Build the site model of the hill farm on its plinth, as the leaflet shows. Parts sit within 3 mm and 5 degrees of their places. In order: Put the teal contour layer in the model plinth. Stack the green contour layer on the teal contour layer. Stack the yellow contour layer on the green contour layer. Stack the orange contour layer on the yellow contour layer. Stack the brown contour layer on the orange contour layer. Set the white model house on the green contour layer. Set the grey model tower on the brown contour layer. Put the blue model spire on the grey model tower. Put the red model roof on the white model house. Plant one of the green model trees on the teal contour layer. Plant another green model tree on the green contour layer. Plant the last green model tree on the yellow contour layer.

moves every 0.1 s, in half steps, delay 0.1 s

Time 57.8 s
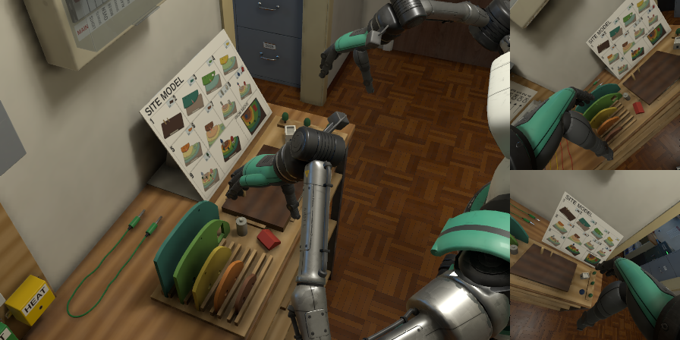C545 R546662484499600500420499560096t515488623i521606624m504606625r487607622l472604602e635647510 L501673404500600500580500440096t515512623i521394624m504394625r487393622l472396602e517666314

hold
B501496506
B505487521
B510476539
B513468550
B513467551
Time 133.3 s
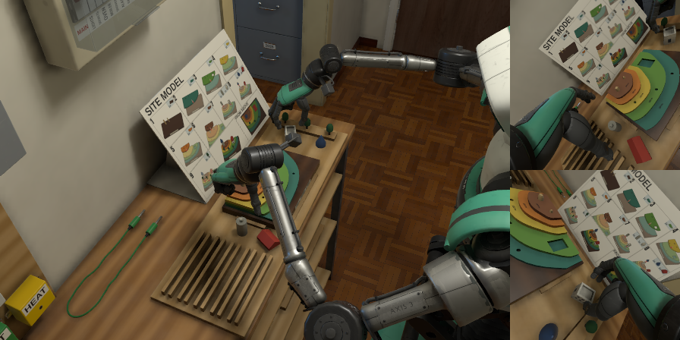C545 R517724525499600500400499499048t515516624i524579626m506579625r490540566l479539559e625686528 L485708440501600500565499424096t515513623i524394624m506394625r490460566l478461560e526693349

R500528502
R500524500
R500518498502500500500
R500514498
hold
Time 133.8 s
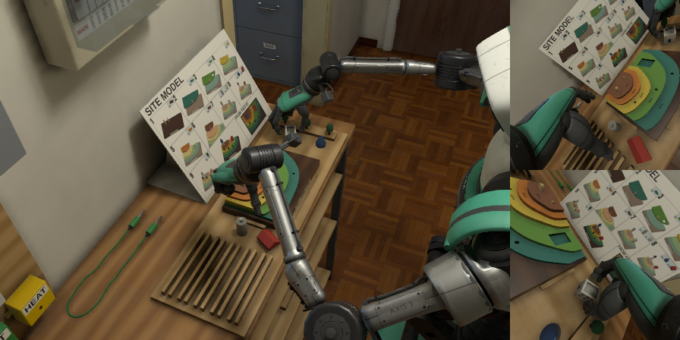C545 R517730525499600501400499499048t515516624i524579626m506579625r490540566l479539559e626688527 L485708440501600500565499424096t515513623i524394624m506394625r490460566l478461560e526693349

hold
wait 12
Rt500503500i500496499m500497500
Rt500509500i500490499m500491500
Rt500511500i500487499m500488500
Rt500511500i500489500m500488500
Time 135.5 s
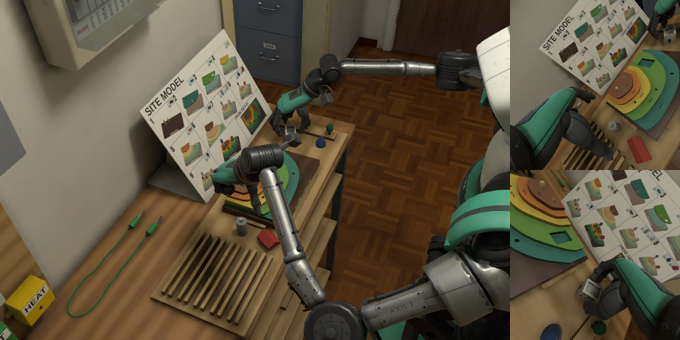C545 R517731525499600501400499499042t515518624i524575625m506575625r490540566l479539559e626689527 L485708440501600500565499424096t515513623i524394624m506394625r490460566l478461560e526693349

Rt500499500i500501500m500499500
Rt500503499i499500500m500500499r500500498l500500499
Rm500501499r500500497l500500497
Rt500505499i500497499m500497499
R500494500i500497500r500500497
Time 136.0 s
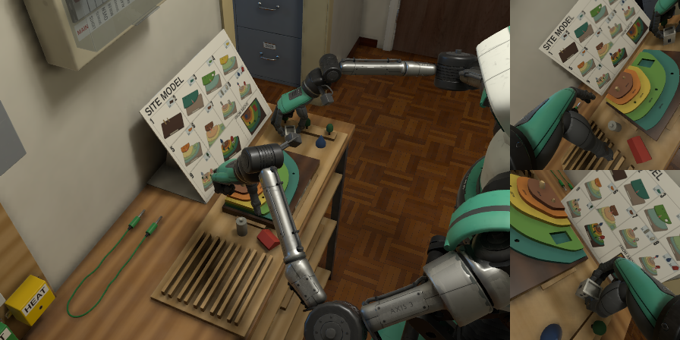C545 R517731525499600501400499499028t515525624i523568625m506568625r490540565l479539558e626689527 L485708440501600500565499424096t515513623i524394624m506394625r490460566l478461560e526693349

R500476500500498500500r500500497l500500498
R498456496500494500500l500500498
R493454484500484500500t501504500r500501498l500501498
R486464471500472500500
R482478465498466500500
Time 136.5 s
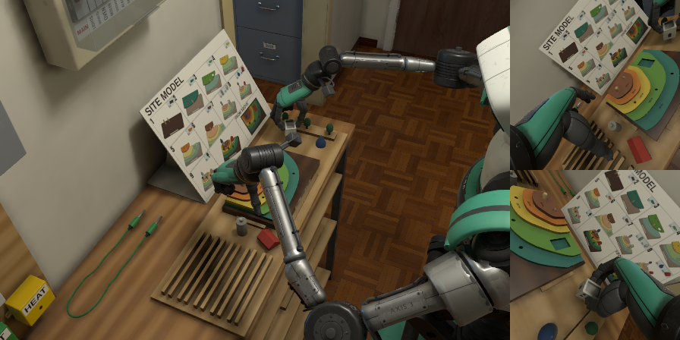C545 R516724524499600501400499493027t515525624i523567626m507567625r491540561l479540555e624687527 L485708440501600500565499424096t515513623i524394624m506394625r490460566l478461560e526693349

R482488465498464500500t500505499i500497499m500497500r499501499l500500499
R482492465500462500500
R480490465500462500500e464494490
R482492463500464500500
R482492463500464500500
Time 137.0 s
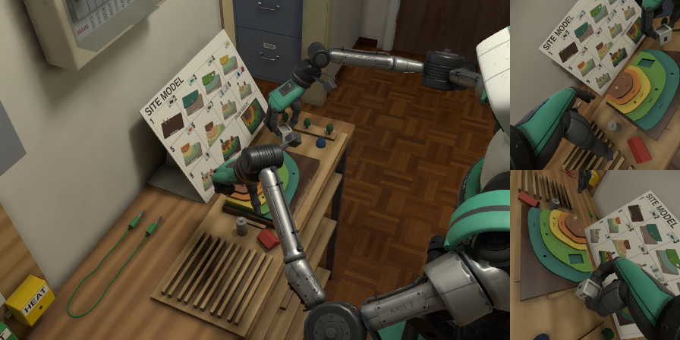C545 R511720513499600500410500457027t515525624i524567625m507567625r490542559l478540553e613686524 L485709440501600499565499424096t515513623i524394624m506394625r490460566l478461560e526693349

R482492465498462500500
R480492465498462500500
R482494463500464500500
R482492463500464500500
R482492465500462500500
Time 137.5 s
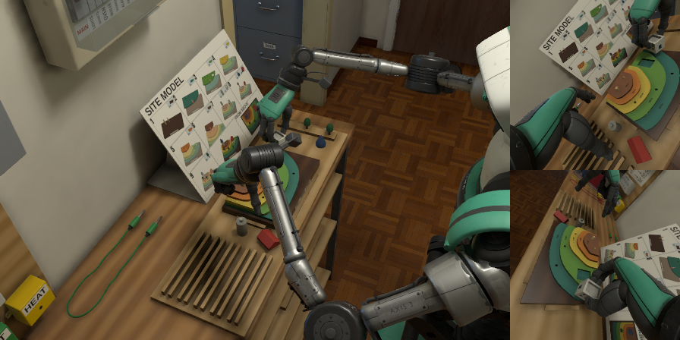C545 R506719504499600500427499431027t515525624i524567625m507567625r490542559l478540553e604686519 L485708440501600499565499424096t515513623i524394624m506394625r490460566l478461560e526693349

R482492465500464500500
R484494467500468500500
R486498471500472500500
R491508481500480500500
R497516490500490500500
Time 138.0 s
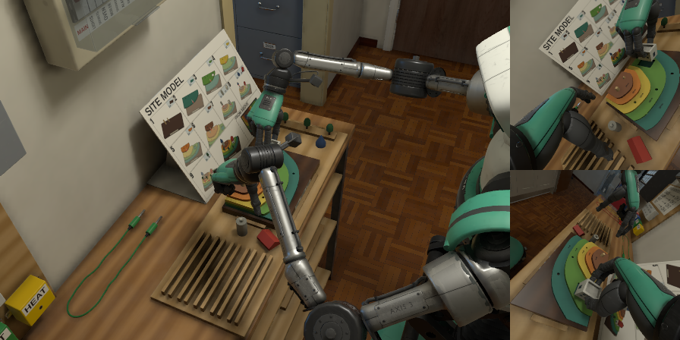C545 R502718495500600499452499412027t515525624i524567625m507567625r490542559l478540553e592683512 L485708440501600499565499424096t515513623i524394624m506394625r490460566l478461560e526693349

R498512496500496500500
hold
hold
hold
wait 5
Rt501506499
